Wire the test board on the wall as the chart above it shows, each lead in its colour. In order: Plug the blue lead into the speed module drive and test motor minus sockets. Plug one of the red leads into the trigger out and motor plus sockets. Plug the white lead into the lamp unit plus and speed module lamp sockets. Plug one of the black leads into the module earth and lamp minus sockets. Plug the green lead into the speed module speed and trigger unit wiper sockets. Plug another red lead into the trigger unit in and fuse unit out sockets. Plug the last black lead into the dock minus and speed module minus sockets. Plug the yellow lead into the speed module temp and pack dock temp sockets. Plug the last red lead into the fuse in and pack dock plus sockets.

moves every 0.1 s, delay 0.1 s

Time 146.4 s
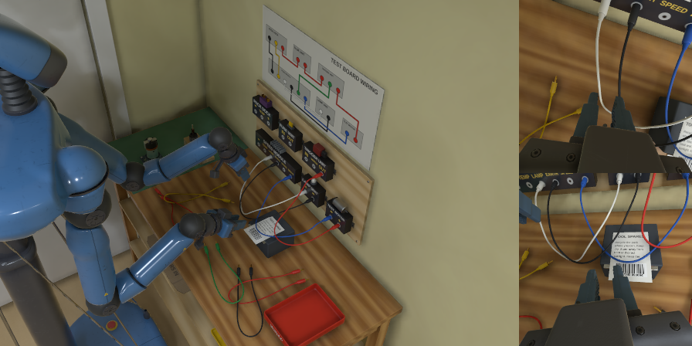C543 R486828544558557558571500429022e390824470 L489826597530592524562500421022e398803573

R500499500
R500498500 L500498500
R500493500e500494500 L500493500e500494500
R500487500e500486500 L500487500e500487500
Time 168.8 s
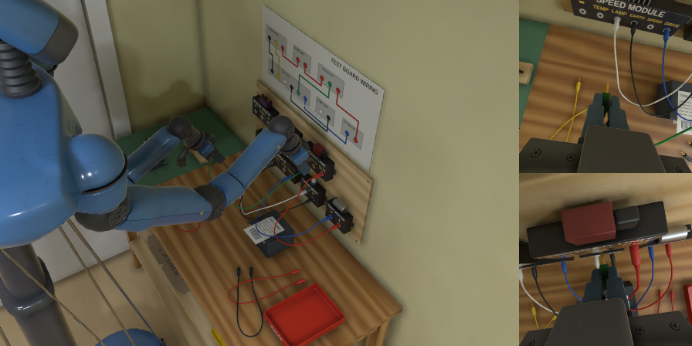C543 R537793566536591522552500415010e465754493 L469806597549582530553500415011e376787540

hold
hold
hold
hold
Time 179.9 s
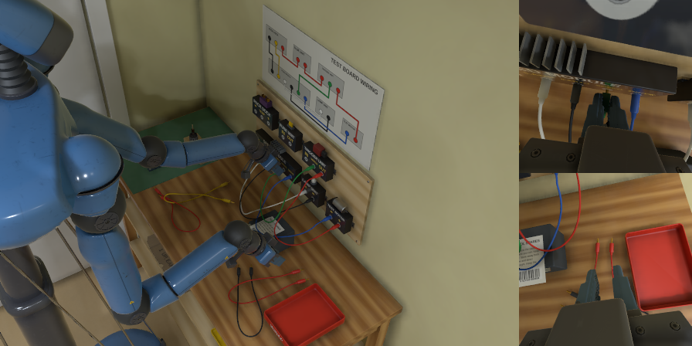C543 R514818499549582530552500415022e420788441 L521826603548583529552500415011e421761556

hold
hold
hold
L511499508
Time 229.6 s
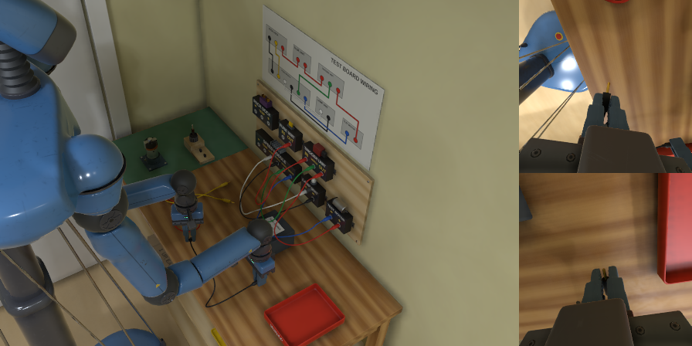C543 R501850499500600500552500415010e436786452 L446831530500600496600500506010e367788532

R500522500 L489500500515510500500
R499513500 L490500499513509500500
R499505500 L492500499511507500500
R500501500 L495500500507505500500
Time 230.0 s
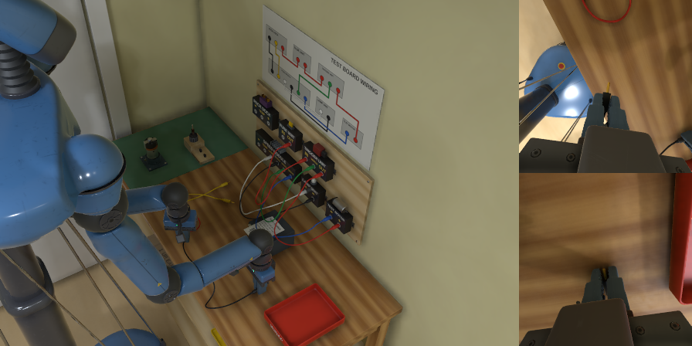C543 R501859499500600500552500415010e437785453 L441831530501599517600500492010e363788531

L498500500503502500500
hold
hold
hold
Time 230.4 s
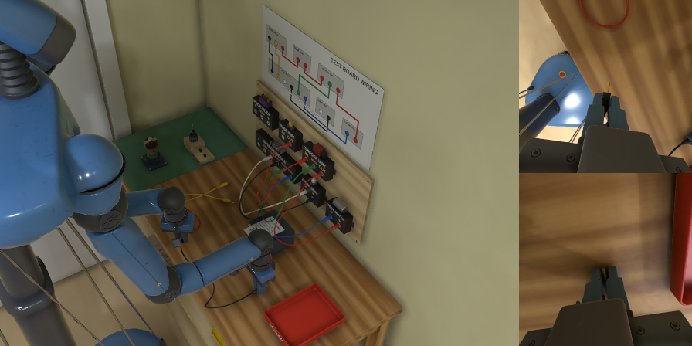C543 R501859499500600500552500415010e437785453 L440831530502598522599500489010e362788531

R500500500500500500530
hold
hold
hold
hold
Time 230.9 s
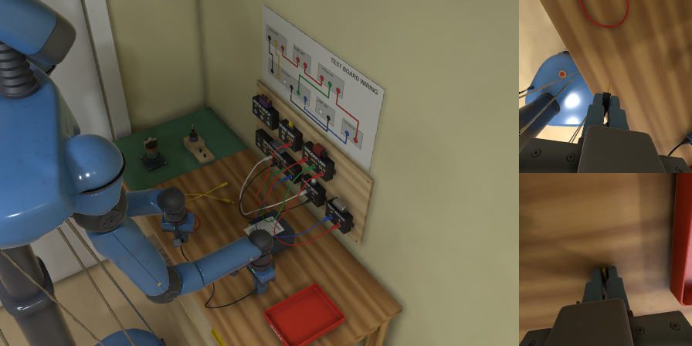C543 R501859499500600500552500415017e437785453 L440831530502598522599500489010e362788531

hold
hold
hold
R500496500500500499500
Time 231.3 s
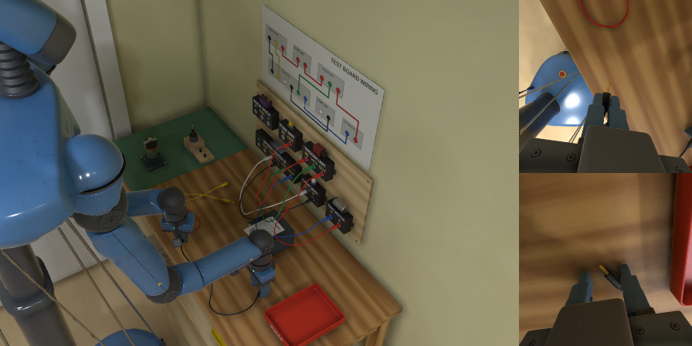C543 R501859499500600500552500415040e437785453 L440831530502598522599500489010e362788531

R500491500502500496500
R500486500504500493500
R500483500506500490500
R499485499508500488500
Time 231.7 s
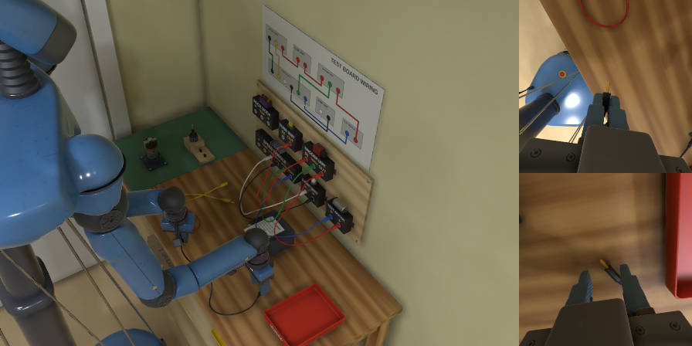C543 R501854499508600504552500415040e434786451 L440831530502598522599500489010e362788531

R497490498509500487500
R496493498509500486500
R496494498509500486500
R496494498509500486500
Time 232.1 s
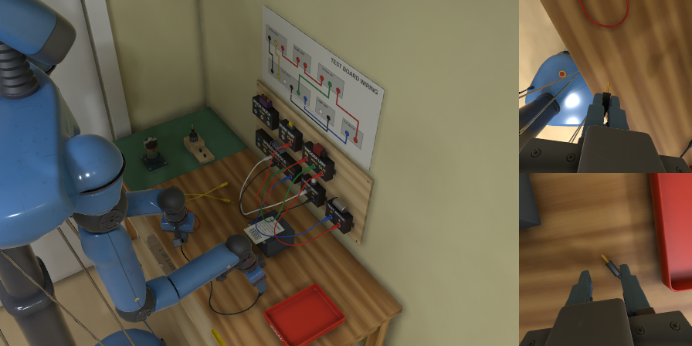C543 R500850499528595517552500415040e422788442 L440831530502598522599500489010e362788531

R496494497509500486500
R496494497508500487500
R497495498506500490500
R498497499504500494500
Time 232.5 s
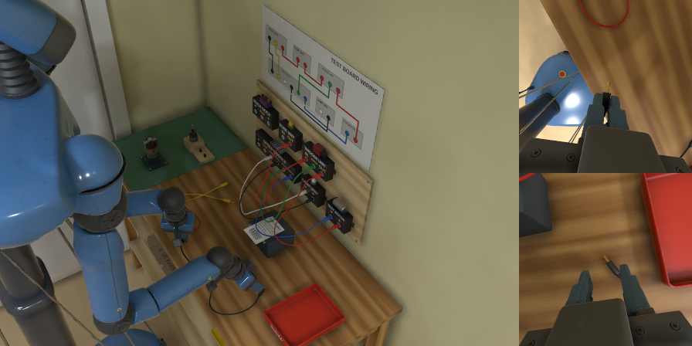C543 R498847498546584528552500415040e410788433 L440831530502598522599500489010e362788531

R499499500502500497500
R500499500
hold
hold
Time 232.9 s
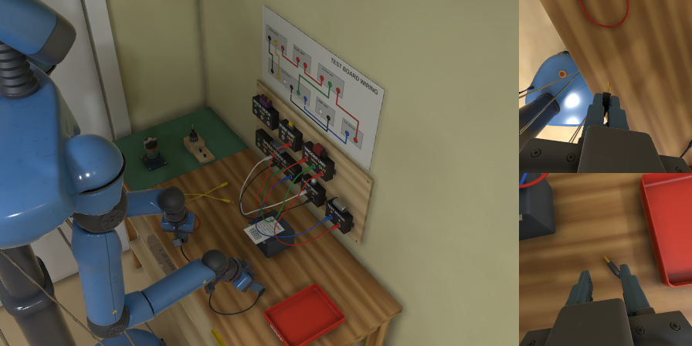C543 R498847497549582530552500415040e407787431 L440831530502598522599500489010e362788531

R500500499498499503500
R501499499496498507500
R503498499494496510500
R503498498492495512500
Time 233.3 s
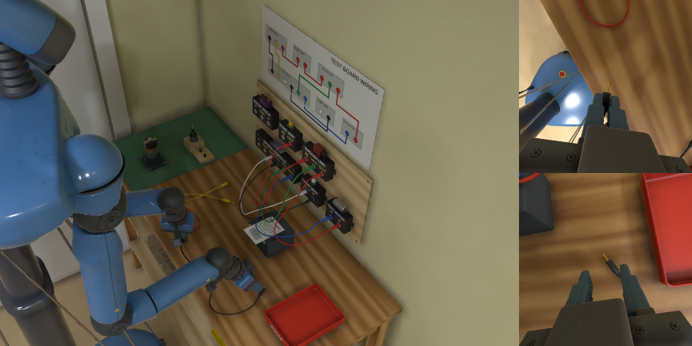C543 R498846497545585528553500415040e409788432 L440831530502598522599500489010e362788531

R503498498490495512500
R503497498490495512500
R502497498492496510500
R501497498495497507500
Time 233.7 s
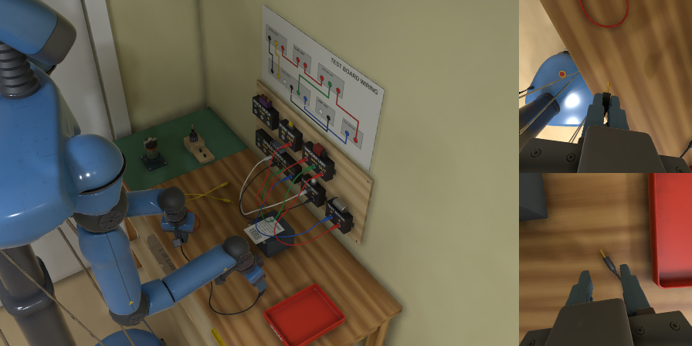C543 R500845496524595518560500420040e418788440 L440831530502598522599500489010e362788531

R500498499497498504500
hold
R500500500
hold
hold
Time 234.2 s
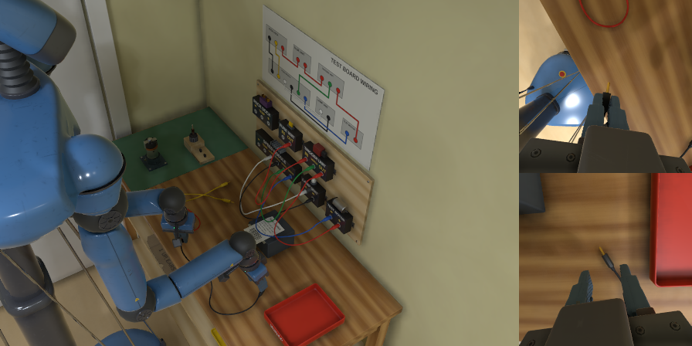C543 R500845496519597515562500422040e422788442 L440831530502598522599500489010e362788531

R501500500502498498500
R502501500504495496500
R502501500506491494500
R502502501507489492500
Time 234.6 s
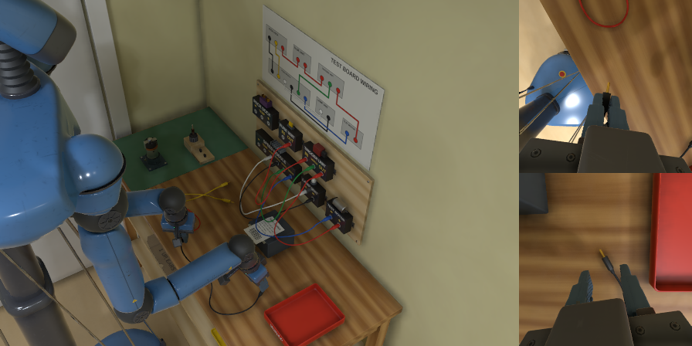C543 R500845496522595520566500425040e421788441 L440831530502598522599500489010e362788531

R503502501508488492500
R503502501509488492500
R502501501510488493500
R501502501509488494500
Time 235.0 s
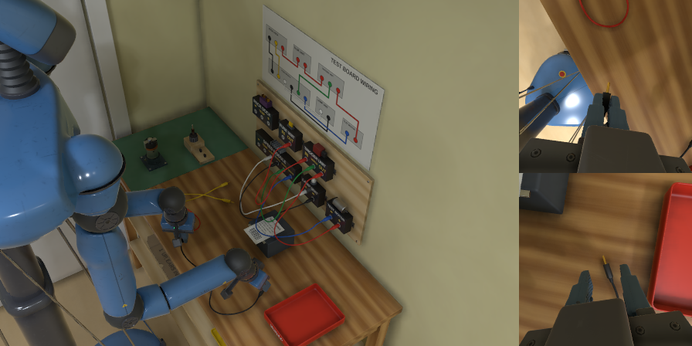C543 R501846496528589536579500439040e415788438 L440831530502598522599500489010e362788531

R502501501508490495500
R501501501506493496500
hold
R500500500501499499500
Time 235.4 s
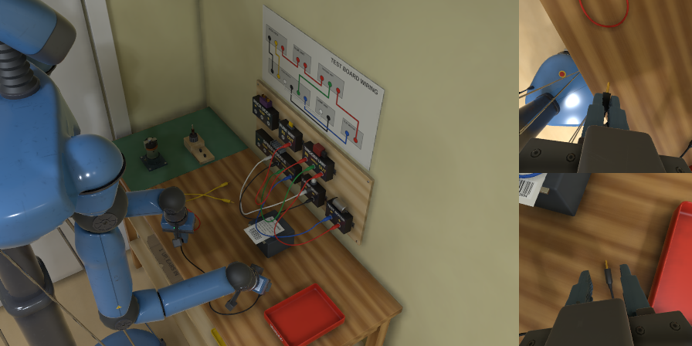C543 R502847497529582549586500450040e412788437 L440831530502598522599500489010e362788531

hold
hold
R500508499
R500516499
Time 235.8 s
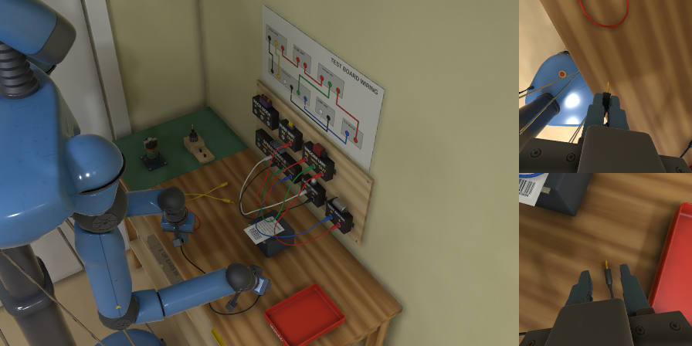C543 R502847497529582550587500450040e412788437 L440831530502598522599500489010e362788531

R500519499
R500518500
R500515500
R499511500
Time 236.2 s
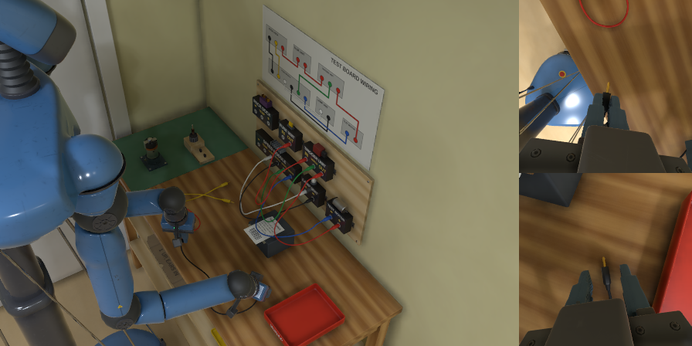C543 R502855496529582550587500450040e413788438 L440831530502598522599500489010e362788531

hold
R500501500
hold
hold
R500501500500500500460
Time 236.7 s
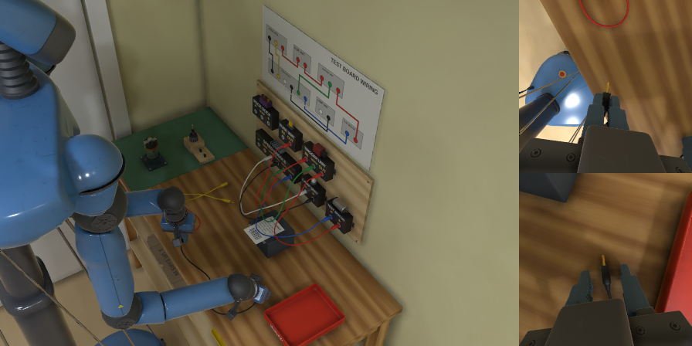C543 R502857496529582550587500450040e414788438 L440831530502598522599500489010e362788531

hold
hold
hold
hold
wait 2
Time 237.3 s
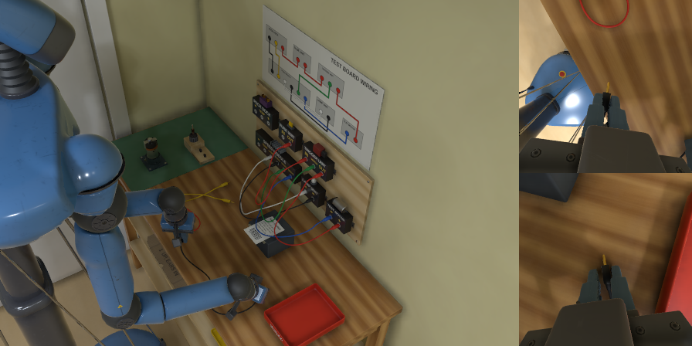C543 R502857496529582550587500450011e414788438 L440831530502598522599500489010e362788531

hold
R500496500 L505497501501502500500
R500487500 L514493503502505499500
R500475500 L524488505503508499500
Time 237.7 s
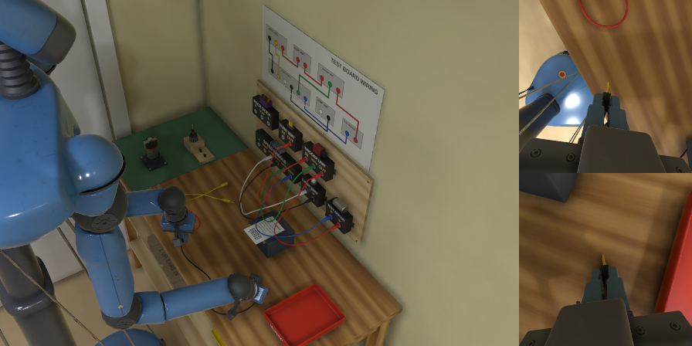C543 R502857496529582550587500450010e414788438 L441831530502597522599500488010e362788531

R500465500 L534483507504511499500
R500460500 L540480509505512499500
R501458500 L542479509506513498500
R502460499 L542479508506514498500
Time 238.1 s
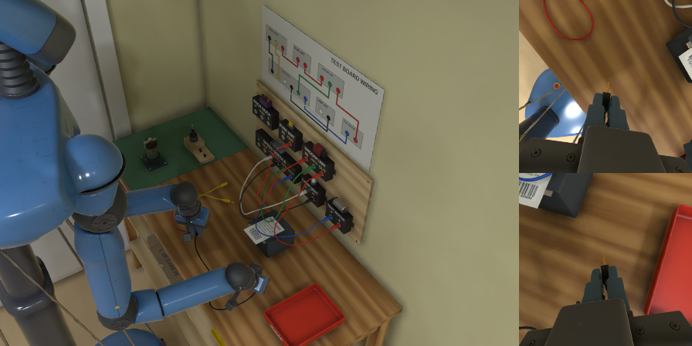C543 R502843496529582549587500450010e411788437 L455824533508596527596500473010e374787529

R503462497 L542479508505514498500
R504470497 L538481508505512498500
R504483497 L529485506504509498500
R503494498 L518490503502506498500
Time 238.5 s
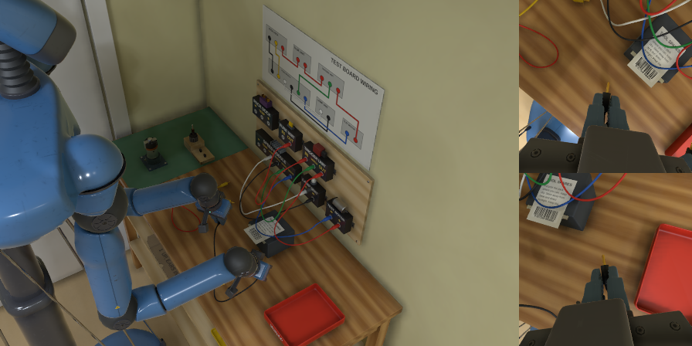C543 R503827495529582549587500450010e412788437 L473815536516593532589500454010e388784528

R501498499 L508496501
L501499500
hold
R500500500500501500500
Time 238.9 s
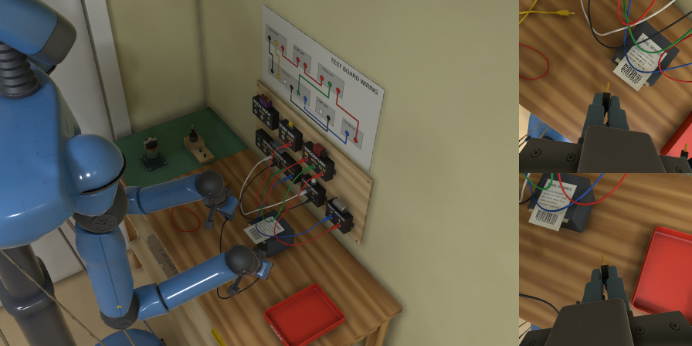C543 R504825495529582550587500450010e413788438 L478813537519592533586500450010e391783527

hold
hold
L500500500
B500504500
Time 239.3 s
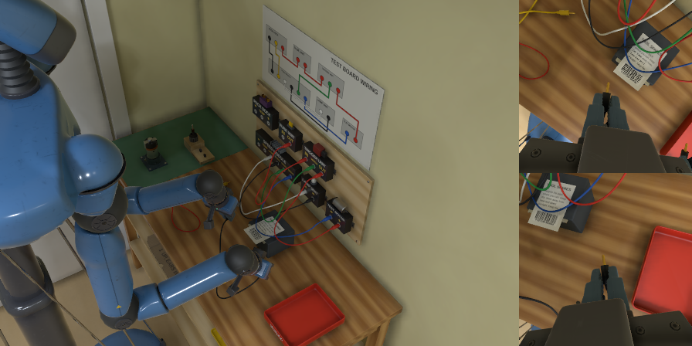C543 R504825495529582549586500449010e413788438 L478813537519592533586500450010e391783527

B500511500
B500520500
R498499503 B500529500
B500537500
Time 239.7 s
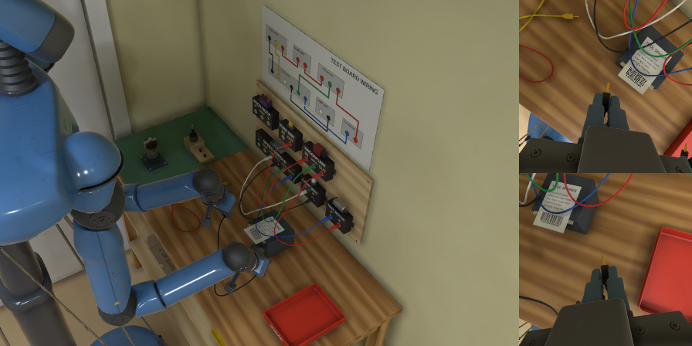C543 R501825499529582550586500449010e411788441 L475813541519592533587500450010e389783531

B500543500
B500548500
B500552500
B500556500
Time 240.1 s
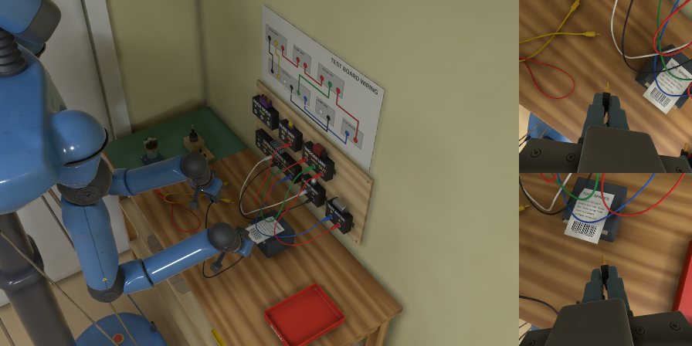C543 R491825517529582549586500449010e401788457 L464813559519592533587500450010e379783547

B500559500
B500562500
B500563500
B500562500
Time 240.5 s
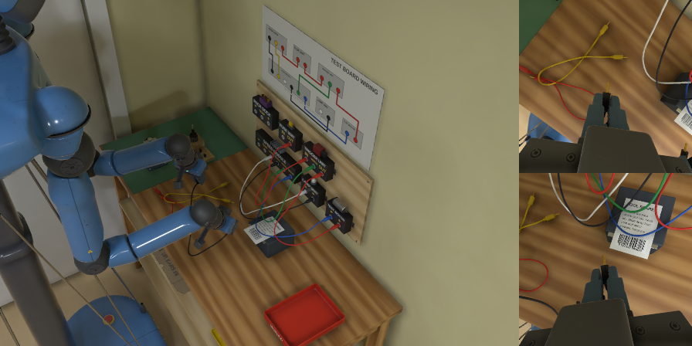C543 R477825539529582549586500449010e388788479 L451813581519592533587500450010e366783569

B500560501
B500558501
B500554500
B500549499
